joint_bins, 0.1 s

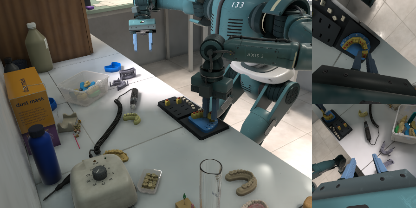R joints 79 76 -68 131 -82 61 -5, 396 -181 142, 32 54 -77, 86 -51 0, 50. L joints 87 63 -85 114 90 -93 -106, 413 276 58, 0 0 -100, -40 92 0, 15. Torso joints 264. Base. Camera 895 838 515, -41 -77 -49, -87 50 -6

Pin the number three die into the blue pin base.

128 128 128 128 128 128 128 115 127 128 128 128 127 129 128 0 128 128 128 128
